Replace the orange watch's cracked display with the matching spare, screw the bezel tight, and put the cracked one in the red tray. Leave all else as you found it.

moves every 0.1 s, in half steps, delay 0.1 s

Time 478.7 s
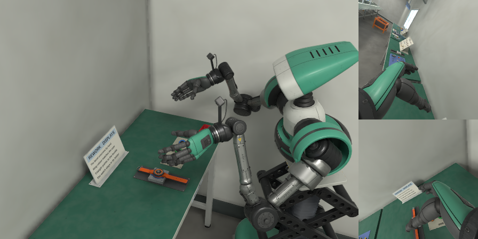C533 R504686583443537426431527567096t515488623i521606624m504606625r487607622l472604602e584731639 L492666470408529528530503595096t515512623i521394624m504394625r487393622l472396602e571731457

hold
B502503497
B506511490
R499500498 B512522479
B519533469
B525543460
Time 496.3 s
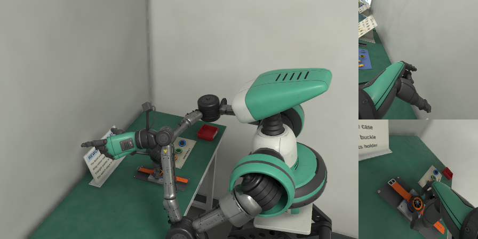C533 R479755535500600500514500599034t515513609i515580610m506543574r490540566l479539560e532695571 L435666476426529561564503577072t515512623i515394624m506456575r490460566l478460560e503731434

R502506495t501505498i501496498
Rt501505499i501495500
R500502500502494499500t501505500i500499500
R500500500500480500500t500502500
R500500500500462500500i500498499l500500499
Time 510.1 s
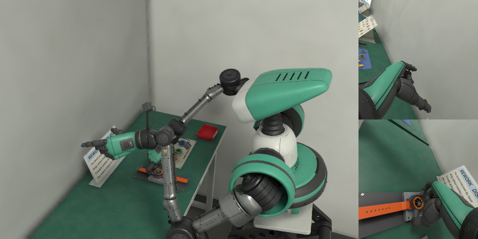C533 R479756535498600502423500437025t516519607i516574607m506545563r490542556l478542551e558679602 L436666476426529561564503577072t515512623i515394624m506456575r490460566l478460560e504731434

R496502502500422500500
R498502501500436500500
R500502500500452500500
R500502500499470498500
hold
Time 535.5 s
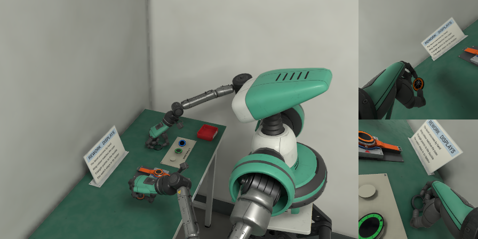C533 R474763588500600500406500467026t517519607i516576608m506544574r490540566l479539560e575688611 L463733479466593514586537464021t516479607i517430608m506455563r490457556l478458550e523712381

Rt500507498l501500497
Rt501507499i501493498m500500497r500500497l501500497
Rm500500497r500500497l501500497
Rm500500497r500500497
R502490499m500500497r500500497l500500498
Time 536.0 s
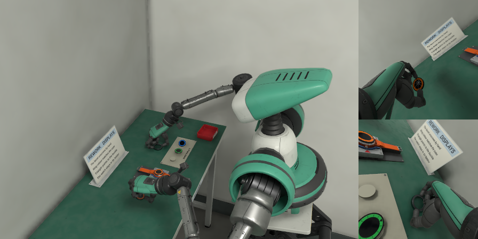C533 R474763588500600500406500467025t517519606i516575607m506544570r490540562l479539556e575688611 L463733479466593514586537464021t516479607i517430608m506455563r490457556l478458550e523712381

R502478499
R500458500501492502500m500500497r500501497l500501498
R499444498500484500500
R501434476500474500500t500507498i501493498m500500497
R503434449500466500500m500501498r499501499l500501499
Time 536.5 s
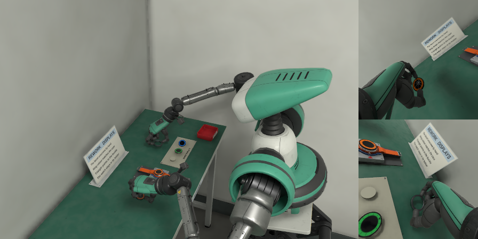C533 R474756588500600500408500462025t517519607i516574607m506544565r491541558l479540552e576687612 L463733479466593514586537464021t516479607i517430608m506455563r490457556l478458550e523712381

R505454422500462500500e482486494
R505480407499460498500e472492490
R506496400499460498500m500501499r500501499l500501499e467500488 Lt500496497i501506498
R507500397500462500500e463504485
R507500397498462501500e460504482
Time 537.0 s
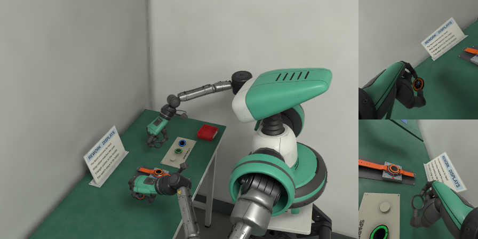C533 R476747569500600500425500434025t517519607i516574607m506545563r490542557l478541551e571685610 L463733479466593514586537464021t516479607i517430608m506455563r490457556l478458550e523712381

R506498396498462501500
R505502398500462500500
R505502403500464500500
R506508420500468500500
R506516441498476501500e467510479
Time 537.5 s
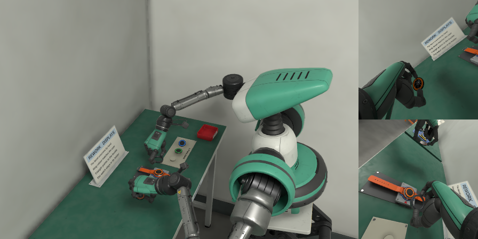C533 R477747543500600500451500413026t517519607i516574607m506545563r490542556l478542551e560686604 L463733479466593514586537464021t516478607i517430609m506455563r490457556l478458550e523712381

R503524466498484501500e479510485
R501524487500492500500
R500516496500496500500
hold
hold
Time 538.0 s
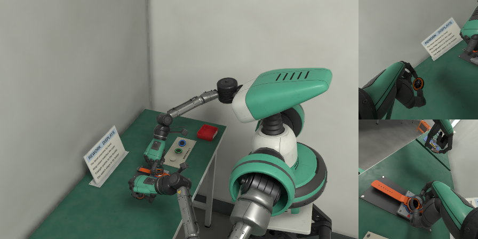C533 R478752534500600500463500407026t517519607i516574607m506545563r490542556l478542551e555689600 L463733479466593514586537464021t516478607i517430609m506455563r490457556l478458550e523712381

hold
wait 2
R501500502
R503502501
R503506501
R503508501
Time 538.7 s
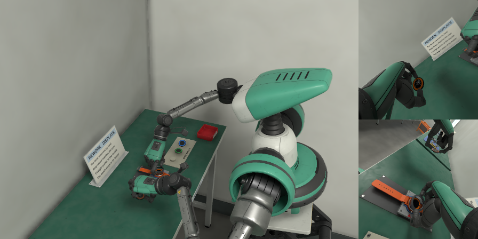C533 R478752534500600500464500407026t517519607i516574607m506545563r490542556l478542551e555689600 L463733479466593514586537464021t516478607i517430609m506455563r490457556l478458550e523712381

R500510500
R500508500
R502508499
R502508499
R502510499
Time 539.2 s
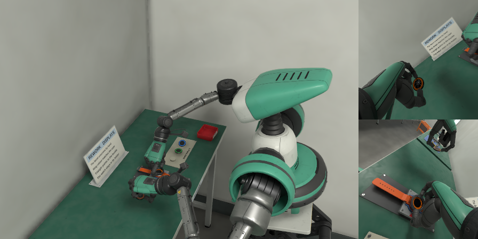C533 R479755534500600500464500407026t517519607i516574607m506545563r490542556l478542551e555690600 L463733479466593514586537464021t516478607i517430609m506455563r490457556l478458550e523712381

R500510500
R500498500
R500498500
hold
hold
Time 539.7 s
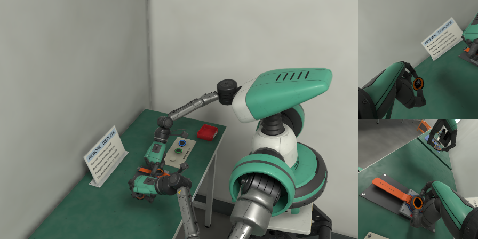C533 R478755535500600500464500407026t517519606i516574607m506545563r490542556l478542551e555691600 L463733479466593514586537464021t516478607i517430609m506455563r490457556l478458550e523712381

hold
hold
R500500500500502500500
R500500500500514500500
R500500500500528500500
R500500500500546500500
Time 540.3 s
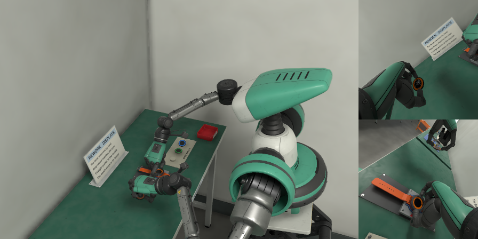C533 R478755535500600500460500408026t517519606i516574607m506545563r490542556l478542551e555690601 L463733479466593514586537464021t516478607i517430609m506455563r490457556l478458550e523712381

R502500499499560498500
R502500499499572498500
R504500498499580498500
R504500498500584500500i501493499r500501500
R502500499500586500500
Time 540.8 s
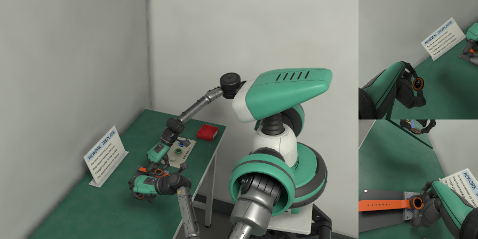C533 R479755535501600500418501442026t516519606i516574607m506545563r490542556l478542551e559683603 L463733479466593514586537464021t516478607i517430609m506455563r490457556l478458550e523712381

R499500498500586500500t500506499
R499500498500586500500i501493498
R499502498502586499500
R499502498502586499500
R499502498502586499500
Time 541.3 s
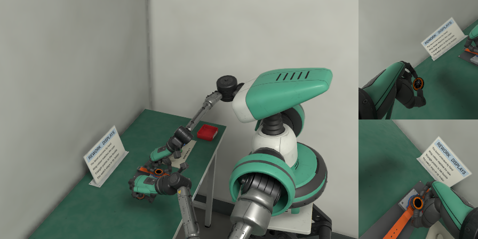C533 R479755535500600499401500513026t515520606i516574608m506545563r490543556l478542551e553686599 L463733479466593514586537464021t516478607i517430609m506455563r490457556l478458550e523712381

R500502500499588498500
R500502500499588498500
R500502500501586497500
R502502499501586497500
R502502499501586497500
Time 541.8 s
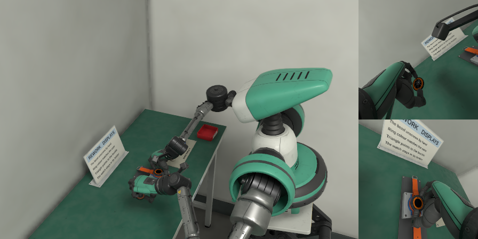C533 R478755535499600498437501578026t515520606i516574608m506545563r490543556l478542551e541693587 L463733479466593514586537464021t516478607i517430609m506455563r490457556l478458550e523712381

R502502499498578496500
R502502499498570496500
R504502500499554498500 Lt500497499i501507497
R504500500501538497500t502506499
R503500501499522498500
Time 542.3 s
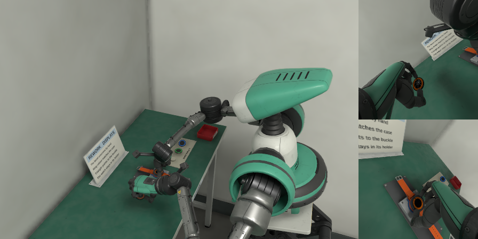C533 R478755535498600498496502600026t515519607i516574608m506545563r490543556l478542551e535700574 L463733479466593514586537464021t516478607i517430609m506455563r490457556l478458550e523712381

hold
hold
Rt501505499i501495499e496482500
R500500500502496499500t500502499i500498499
R500498500502492499500t499500500i500501500e497476503
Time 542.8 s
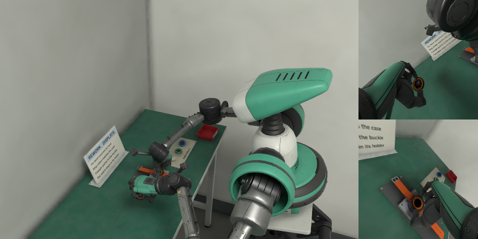C533 R479755535499600498506502600026t517519607i516574608m506545563r490543556l478542551e534699573 L463733479466593514586537464021t516478607i517430608m506455563r490457556l478458550e523712381

R502498499500478500500t498499500e500466511
R502500499498462501500t498498501i500502500e504452520
R500500500500442500500t499497501i500503500
R500500500500426500500t500497502i499503500e523464545
R500500500501410502500t501498501
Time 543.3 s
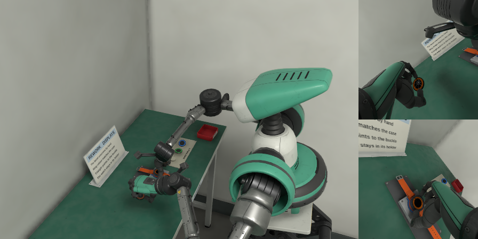C533 R479755535499600499480501598029t515517607i516576608m506545563r490543556l478542551e535690577 L463733479466593514586537464021t516478607i517430608m506455563r490457556l478458550e523712381

R501500502499400503500i500502501m500499505r500498503l500499501
R501498502499396503500i500501501m500499506r500498506l501498505
R501498502499396503500m500500506r500500505l500499504
R500498500499394503500m500500506r500500503l500499503
R498498501499394503500m500499505r500500502l501498503e564486556
